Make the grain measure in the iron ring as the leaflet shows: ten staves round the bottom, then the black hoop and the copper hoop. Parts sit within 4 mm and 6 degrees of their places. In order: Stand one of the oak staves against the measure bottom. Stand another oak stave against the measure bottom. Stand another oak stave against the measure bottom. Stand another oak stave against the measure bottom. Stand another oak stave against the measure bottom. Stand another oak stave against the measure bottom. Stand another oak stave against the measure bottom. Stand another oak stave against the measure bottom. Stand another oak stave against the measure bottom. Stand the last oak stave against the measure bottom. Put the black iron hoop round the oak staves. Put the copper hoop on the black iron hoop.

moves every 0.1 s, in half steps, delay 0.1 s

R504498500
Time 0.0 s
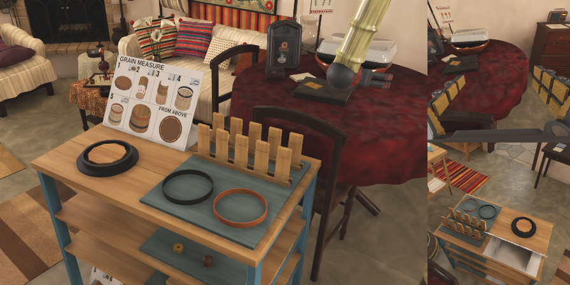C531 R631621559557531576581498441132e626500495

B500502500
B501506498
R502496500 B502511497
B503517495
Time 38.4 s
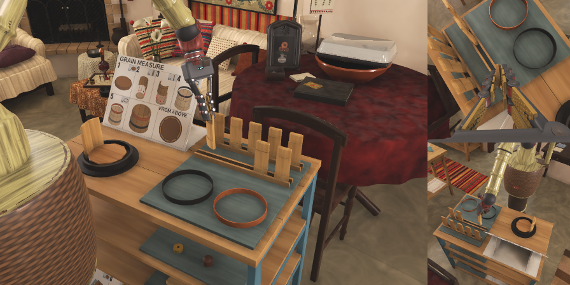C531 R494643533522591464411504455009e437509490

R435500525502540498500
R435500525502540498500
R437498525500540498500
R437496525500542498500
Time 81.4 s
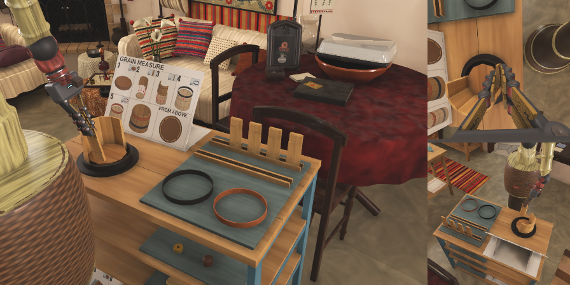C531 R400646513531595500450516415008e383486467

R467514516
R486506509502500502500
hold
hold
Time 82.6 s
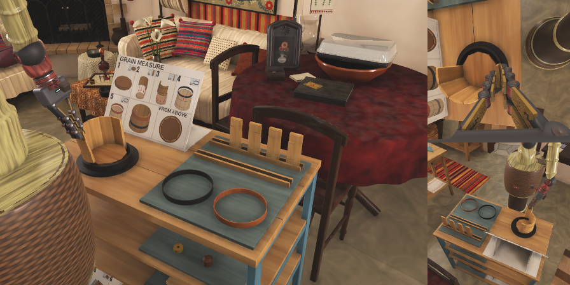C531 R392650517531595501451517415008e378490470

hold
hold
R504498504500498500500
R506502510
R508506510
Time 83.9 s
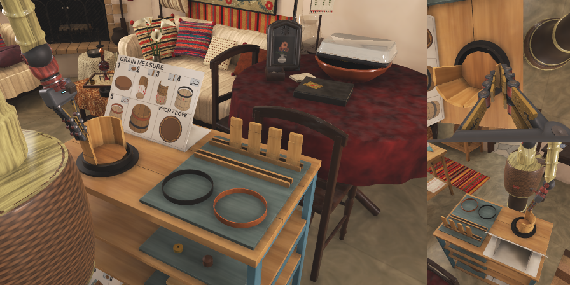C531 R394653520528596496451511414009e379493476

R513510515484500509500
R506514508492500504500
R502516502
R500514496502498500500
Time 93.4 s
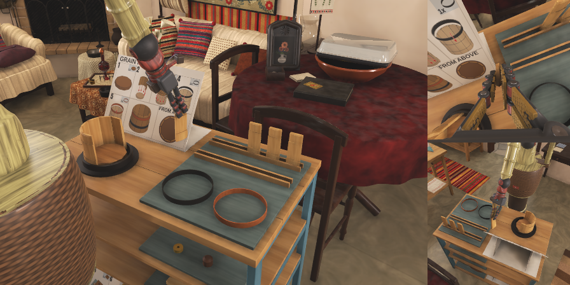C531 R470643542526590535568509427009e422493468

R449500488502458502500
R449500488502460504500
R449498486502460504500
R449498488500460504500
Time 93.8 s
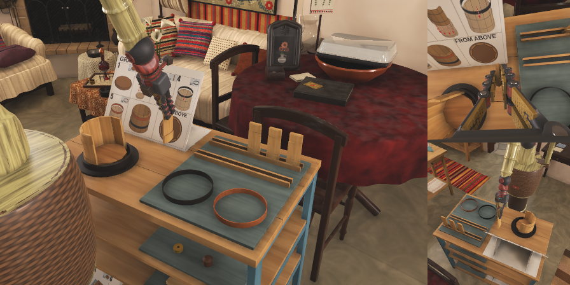C531 R459644540514590542586511449009e421491465

R450502490500460504500
R450502494502460504500
R450502494502458504500
R448502496500458504500
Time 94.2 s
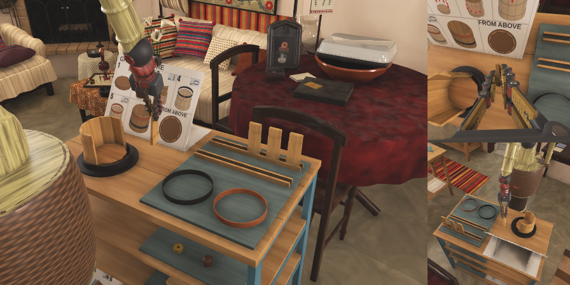C531 R449644538500590544596513475009e423489466

R448504498500460504500
R450506502500460504500
R452508508500460504500
R455510514500458502500
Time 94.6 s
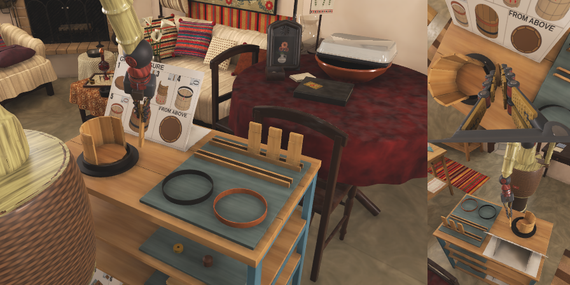C531 R439646539485589542599515503009e424490469

R459514520500460504500
R465514526500462504500
R475512525500468504500
R485510521500476502500
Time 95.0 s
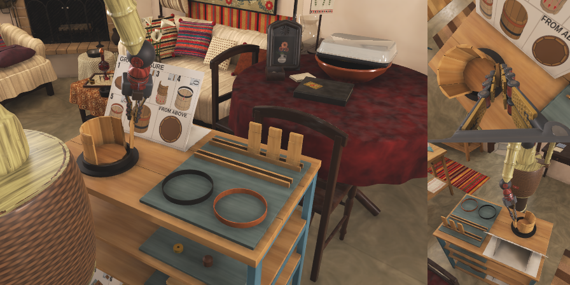C531 R430649543472589536594517530009e425493476

R492504508
hold
R500494496502500500500
hold
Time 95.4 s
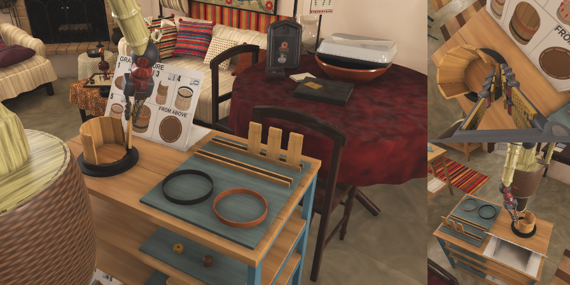C531 R428651546468589532590518540009e426496479

hold
R492500498
R484502501502498498500
R484508499
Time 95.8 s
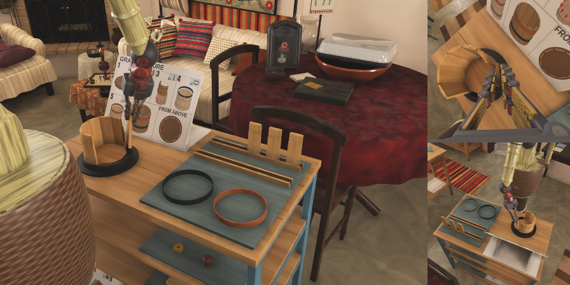C531 R428650546468589533590518540009e426496479

R488510499
R496512498
R500508498
R504502498502500498500
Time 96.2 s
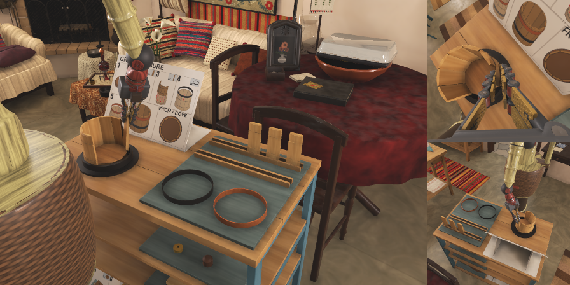C531 R425653546468589533590517541009e424498481

R502498498504500496500
R492496494505500488500
R482498491509500480500
R477502489509500478500
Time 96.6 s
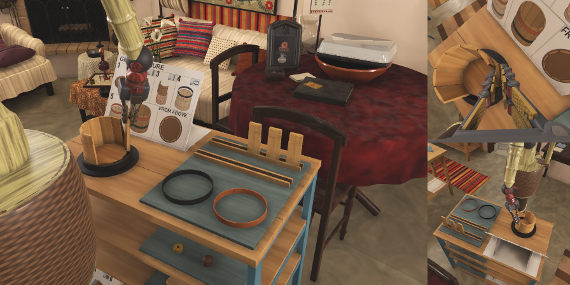C531 R425654547471589534590513541009e423498480

R481508489507500484500
R490516490504500490500
R496520492
R500516496502500500500
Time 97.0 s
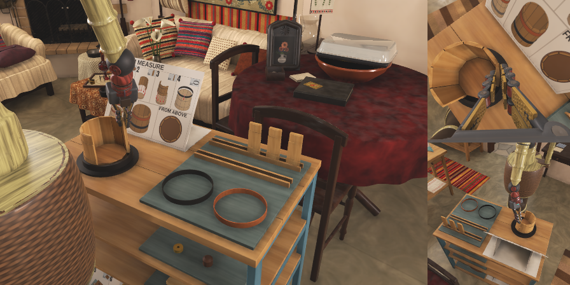C531 R421656545483590539591500541009e415499476

R500510498
R500504496
hold
hold
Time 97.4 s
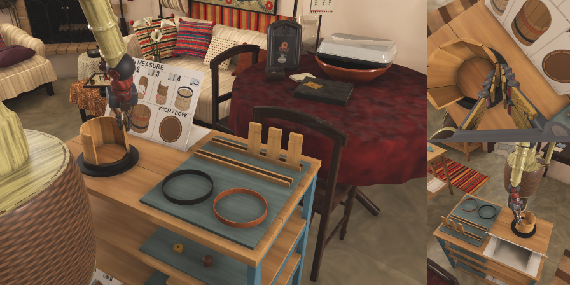C531 R421659545482590540591500542009e415501476

hold
R500500496500500500515
hold
hold
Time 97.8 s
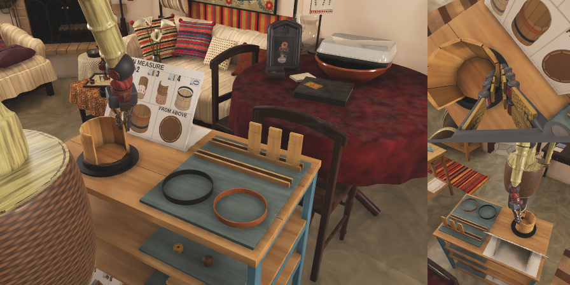C531 R421659545483590540591499541009e415501476

hold
hold
hold
R500486496
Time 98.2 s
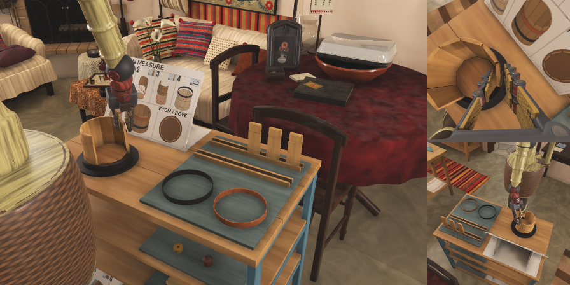C531 R421659545483590539591499541024e415501476

R500468496
R506446498500504500508
R512428495500512500500
R526430495500522500500
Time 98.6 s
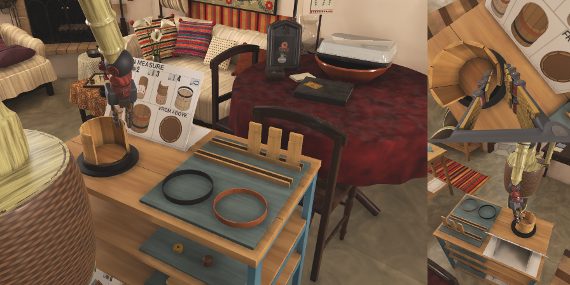C531 R421654545483590540591499541024e414497474

R544446496500530500500
R558470495500536502500
R566484495500540502500
R566490495500542500500
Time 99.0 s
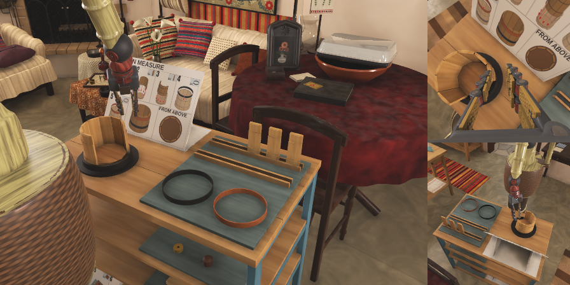C531 R429643544491590542597499523032e414488469

R566492495500542500500
R564494495500540500500
R564496495500540500500
R564498495500540498500
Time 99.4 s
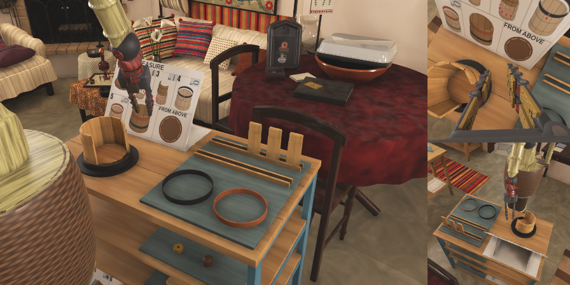C531 R442642544502590543600500494032e417488468

R564498495500542498500
R566496495500542498500
R566496495500540500500
R564496495500540500500
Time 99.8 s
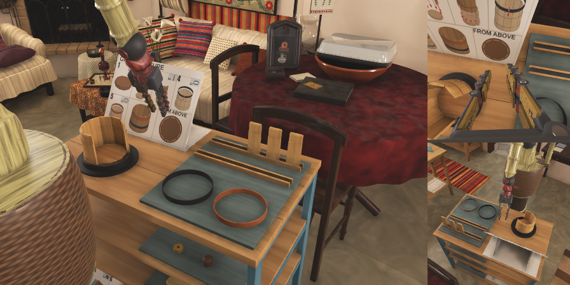C531 R455642544515590540594500466032e419489468

R564498495500540498500
R564496495500540498500
R564496493500540498500
R566496495500542500500
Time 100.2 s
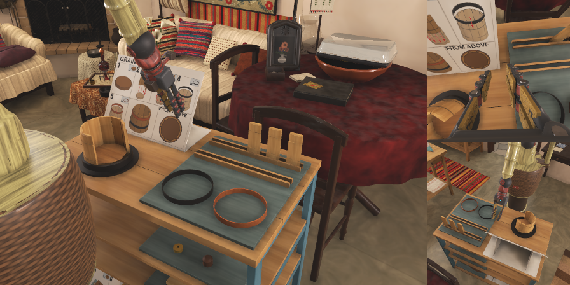C531 R468642543525590535581500442032e422491470

R566498495500542498500
R566498497500540498500
R564496495502540498500
R564494495502540500500
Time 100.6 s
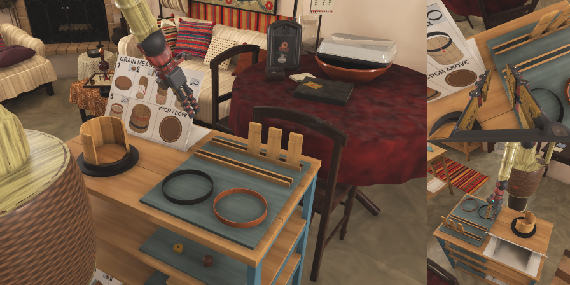C531 R481643543534590526562499421032e426492474

R566496495500540500500
R566496495500540498500
R564498495500540498500
R564496497500540498500
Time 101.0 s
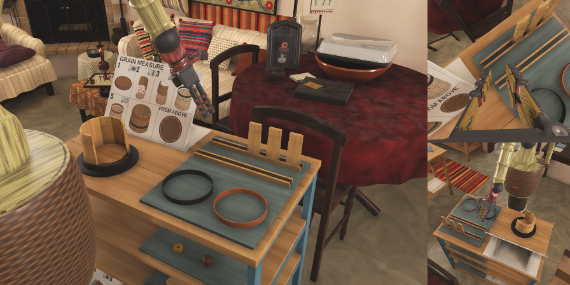C531 R494642542540590516538500407032e432495478

R566494497500542498500
R566496495500542498500
R566496495500540500500
R564496497500540500500
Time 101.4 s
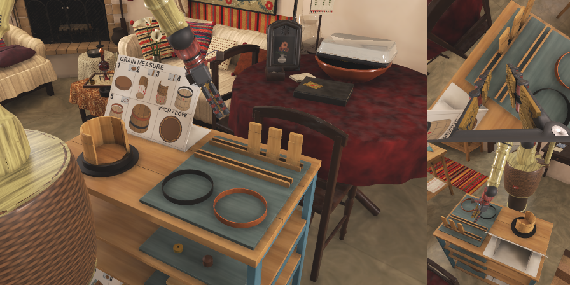C531 R507642542543590503510499400032e437501482

R566496497500540498500
R564498497500540498500
R564500495502540498500
R564502497502540498500
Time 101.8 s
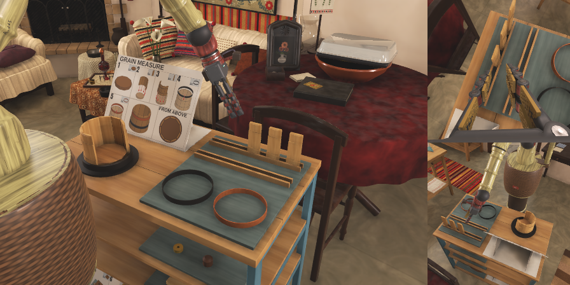C531 R520643542542590491482499402032e444509485

R564508495500540498500
R552514496500534500500
R534518496500526500500
R514512497500516498500
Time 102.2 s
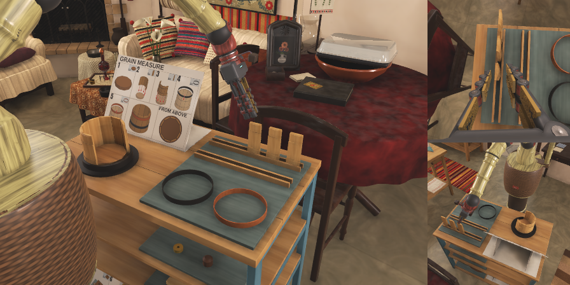C531 R533645542538590480456499410032e451520489

R502504498
hold
hold
hold
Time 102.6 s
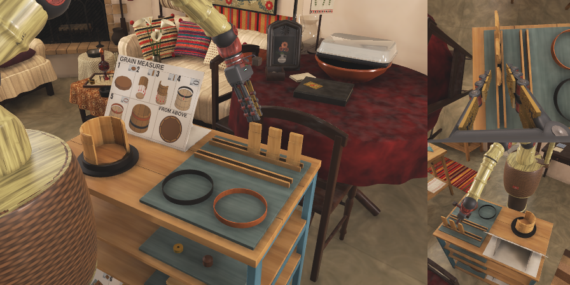C531 R535647542537590477449499414032e453524490

R500510498502500500500
R498524498
R498542498
R498546500500500498488
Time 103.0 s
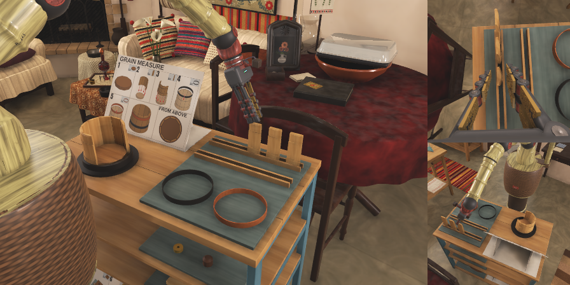C531 R535649542537590478449499414032e453526490

R498538498
R498522498
R498506498502500500500
hold
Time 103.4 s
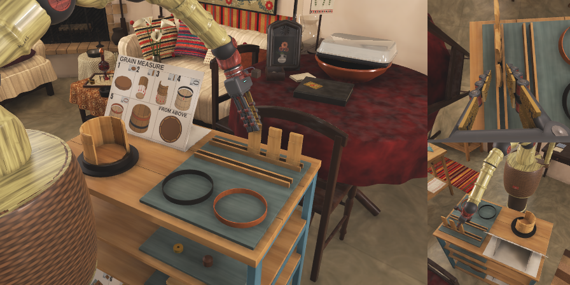C531 R535657542538590477449500414032e454531492

hold
hold
R498498498
hold
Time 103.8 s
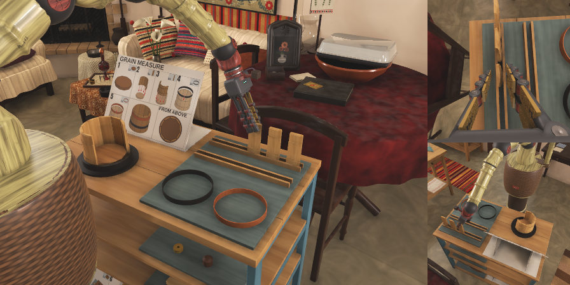C531 R535658542538590478449500414031e454532492

R498496498500500500474
hold
hold
R498496496
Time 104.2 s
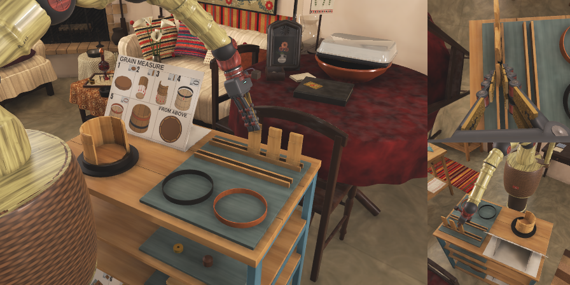C531 R535658542537590478449500414010e454532492

hold
R498492498
R498476498
R496456498
